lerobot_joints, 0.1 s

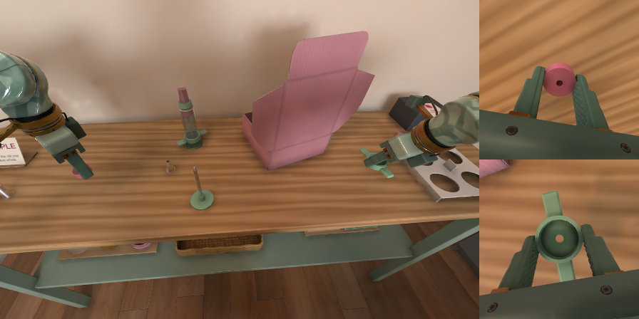R joints 104 75 -96 111 -121 73 2, 541 -373 72, 40 11 -91, 27 -96 0, 49. L joints 110 64 -95 103 128 -111 35, 504 350 102, 0 2 -100, 65 76 1, 32. Torso joints 232. Base. Head -2 46. Camera 193 -3 446, 69 -2 -72, -3 -100 0
{"right_j1.pos": 103.8, "right_j2.pos": 75.4, "right_j3.pos": -96.5, "right_j4.pos": 110.6, "right_j5.pos": -121.2, "right_j6.pos": 72.8, "right_j7.pos": 2.0, "right_grip.pos": 44, "left_j1.pos": 109.8, "left_j2.pos": 63.6, "left_j3.pos": -95.4, "left_j4.pos": 103.3, "left_j5.pos": 128.4, "left_j6.pos": -110.5, "left_j7.pos": 34.9, "left_grip.pos": 29, "t1.pos": 232.2, "forward.pos": 0.0, "left.pos": 0.0, "turn_left.pos": 0.0, "pan.pos": -1.5, "tilt.pos": 46.2}

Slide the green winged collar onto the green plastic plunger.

{"right_j1.pos": 103.9, "right_j2.pos": 75.3, "right_j3.pos": -96.5, "right_j4.pos": 110.7, "right_j5.pos": -121.4, "right_j6.pos": 73.0, "right_j7.pos": 2.2, "right_grip.pos": 35, "left_j1.pos": 109.7, "left_j2.pos": 63.7, "left_j3.pos": -95.4, "left_j4.pos": 103.2, "left_j5.pos": 128.4, "left_j6.pos": -110.4, "left_j7.pos": 34.6, "left_grip.pos": 20, "t1.pos": 232.2, "forward.pos": -0.8, "left.pos": 39.0, "turn_left.pos": -3.7, "pan.pos": -1.5, "tilt.pos": 46.2}
